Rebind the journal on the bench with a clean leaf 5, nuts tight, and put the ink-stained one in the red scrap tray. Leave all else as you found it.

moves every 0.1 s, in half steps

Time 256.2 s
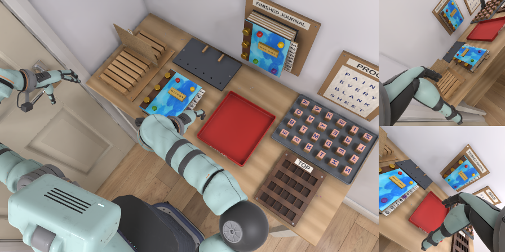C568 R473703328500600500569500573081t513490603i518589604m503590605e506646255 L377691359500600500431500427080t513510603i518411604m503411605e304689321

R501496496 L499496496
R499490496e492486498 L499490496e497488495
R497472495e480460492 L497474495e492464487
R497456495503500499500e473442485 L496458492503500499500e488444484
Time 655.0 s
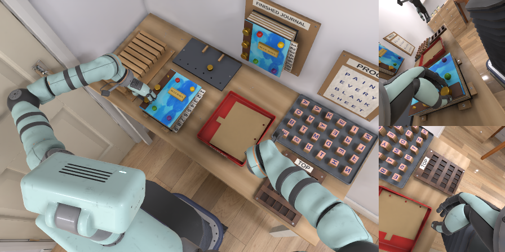C568 R517717307462571560539571441020t513523604i520556605m505556605e550633237 L428743374501600500405501530015t513476604i520448605m505448604e342692351

L501496498500514500500i497521490m499519489
L501496496500542500500i495520491m499520489
L501498496500564500500t505461478i493518492m499520489
L501498496500572500500t503463480m499518491
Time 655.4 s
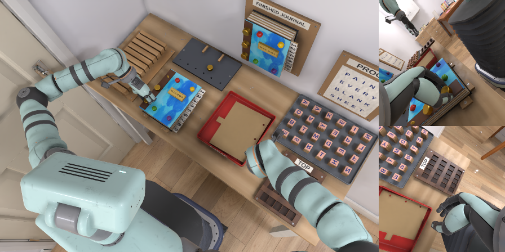C568 R517717307462571560539571441020t513523604i520556605m505556605e550633237 L428743374501600499421501561014t519475604i516446605m504449604e347695354

L501498496500574500500t500465482m500516492
L497498495501574503500t495467483i501521491m499513493
L495498494502560501500t490468485i501519492m499511494
L497498495500530500500t489472486i500518493m502509495
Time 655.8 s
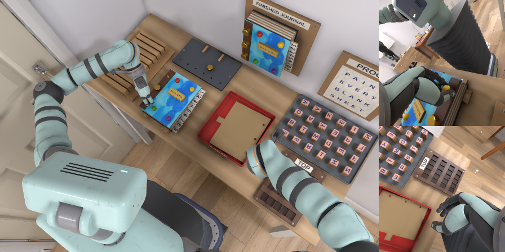C568 R517717307462571560539571441020t513523604i520556605m505556605e550633237 L429743374501600499456502590012t525473603i520444606m503453603e358697359

Lt486473487i498518493m502505497
Lt484478491m501503498
Lt483477490m501504498
Lt483476489i498519493
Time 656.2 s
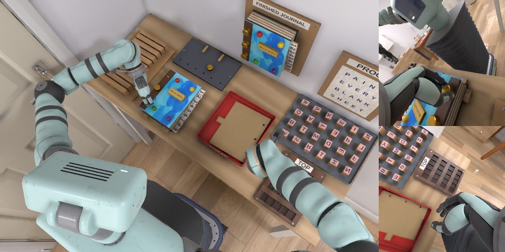C568 R517717307462571560539571441020t513523604i520556605m505556605e550633237 L429743374501600499457502590015t520476604i520444606m504452603e359697360

L495498496501502503500t484474488
Lt498472489i498517494m500507496
Lt496479493i498513496m500503498
Lt494493498i499504498m501495501
Lt493503500i500498499m501490502
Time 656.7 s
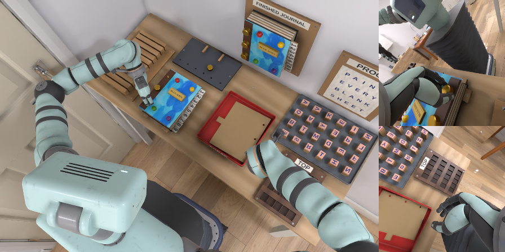C568 R517717307462571560539571441020t513523604i520556605m505556605e550633237 L429743374500600499457501590016t520476604i520443606m504451603e359697360

L495498494t492505500i500497499m501489502
Lt493505500m501491501
Lt495504500i501499500m500497501
Lt499501500
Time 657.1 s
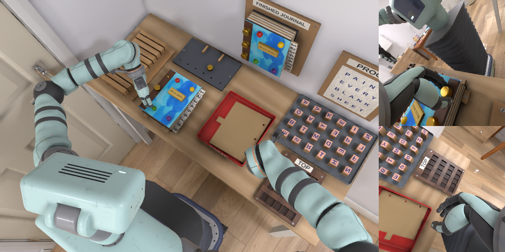C568 R517717307462571560539571441020t513523604i520556605m505556605e550633237 L428743374500600499458501591028t511481604i520441605m506439605e359697360

L501496498500492500500t501500500m500501500
L499496497500454500500
L499496497500414500500
L497496497500396500500
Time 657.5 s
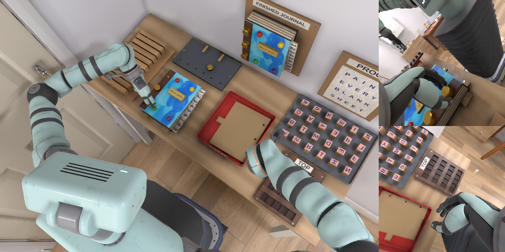C568 R517717307462571559539571441020t513523604i520556605m505556605e550633237 L428743374500600499430500571028t512481604i520440605m506441605e351696356

L499494497501398498500
L501494498501438498500
L501496498501478498500
hold
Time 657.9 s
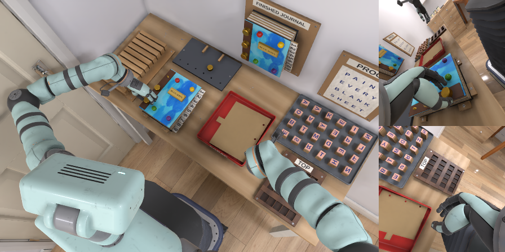C568 R517717307462571560539571441020t513523604i520556605m505556605e550633237 L428742373501600500405501530028t512481604i520440605m506441605e342692351

Lt500498500i500503500m500503500
Lt500492500i500508500m500505500
Lt500490500i500505500m500505500
Lt500501500i499505500m500505500
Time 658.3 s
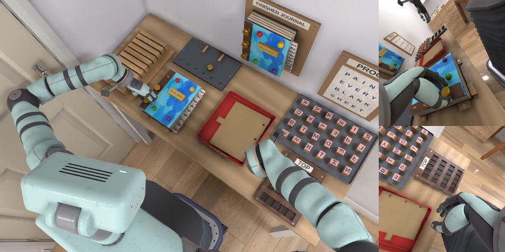C568 R517717307462571560539571441020t513523604i520556605m505556605e550633237 L428742374501600500405501530020t512478605i521446605m506445605e342692351

Li499501500m500505500
Lt502489497i499505498m500504498
Lt504470490i498512496m499510495
Lt506458478i497519492m499516491
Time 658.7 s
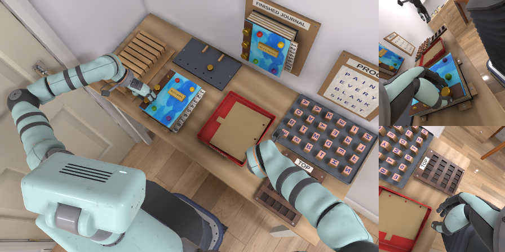C568 R517717307462571560539571441020t513523604i520556605m505556605e550633237 L428742374501600500405501530016t512477604i520447605m505448605e342692351

L501496498500506500500t507456474i497521491m499518490
L501498496500530500500i497522490m498519490
L501498496500558500500t507459476
L503498499500570500500t507460477i500524490m501518491
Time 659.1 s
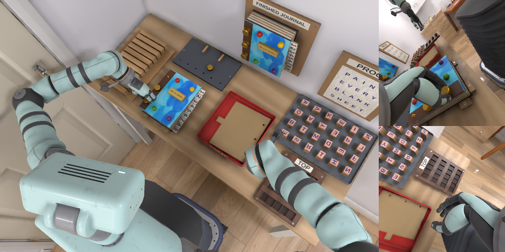C568 R517717307462571560539571441020t513523604i520556605m505556605e550633237 L428742374501600499414501551015t514475604i518446605m506448605e346695353

L502498494499574502500t503462479i499522491m498517491
L498498493502574501500t498465482i498519493m498513493
L497498495502570501500t495469485i496515494m500510495
L499500496500544500500t494473488i496514495m502508496
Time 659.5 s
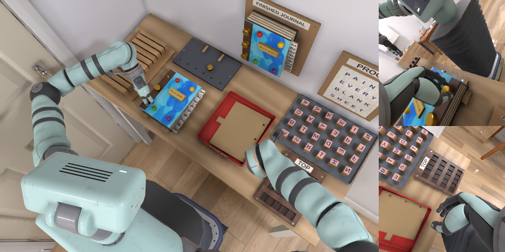C568 R517717307462571560539571441020t513523604i520556605m505556605e550633237 L428743374501600499452501587013t518474604i521446606m503450604e357697359

L499500496500516500500t493475490m502508496
Lt492476490m501507496
Lt492477491i497514495
Lt495483494i497510497m500505498
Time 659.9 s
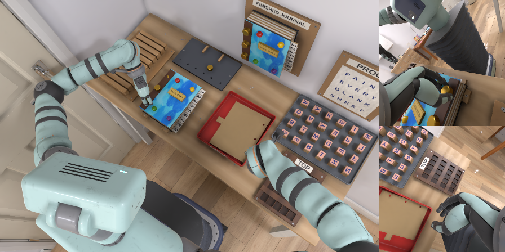C568 R517717307462571560539571441020t513523604i520556605m505556605e550633237 L428743374501600499457501590014t516475604i522447606m504449604e358697360

Lt499494498i499503499m500502499
Lt502500500i500499500m500501500
Lt502501500i501498500m500499500
Lt501501500i500498500m500498500
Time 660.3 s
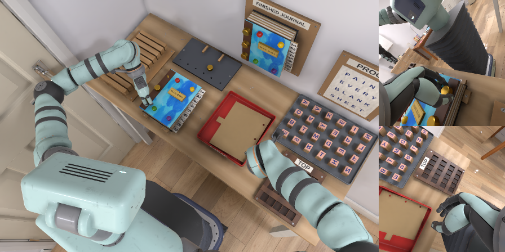C568 R517717307462571560539571441020t513523604i520556605m505556605e550633237 L428743374500600499458501591018t518477605i522445605m504448605e359697360

Lt500502500i500497500m500497500
Lt499505500i500493500m500494500
Lt497505499i499493500m501494500
Lt496503500m501496501
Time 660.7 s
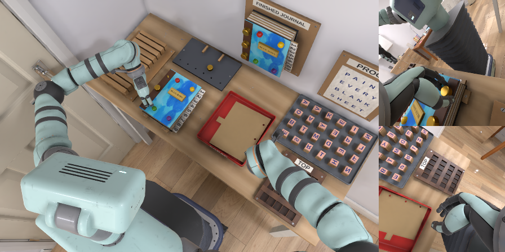C568 R517717307462571560539571441020t513523604i520556605m505556605e550633237 L428743374500600499458501591027t516481604i521441605m504442605e359697360

Lt497500500i499495501
L501498498500492500500t498499500
L501496498502454501500i499499500
L499494497502414501500i500503500
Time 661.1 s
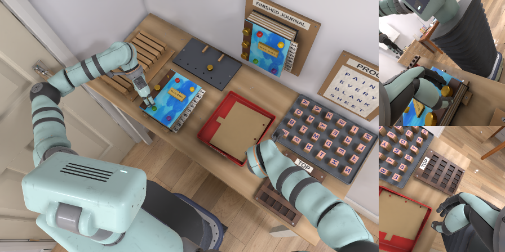C568 R517717307462571559539571441020t513523604i520556605m505556605e550633237 L428743374500600500437500578029t513481604i520438606m505441606e355697358

L497496497500396500500
L497496497500398500500
L499494497501438498500
hold
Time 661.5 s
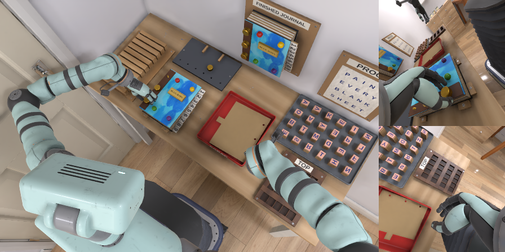C568 R517717307462571560539571441020t513523604i520556605m505556605e550633237 L428742373500600500405500531027t513481604i520440606m505441606e342692351

L503498499501496498500
Lt499498501i500504500m501503500
L501498498500500500500t499493501i500506500m501506500
L499496497t500493500i500507500
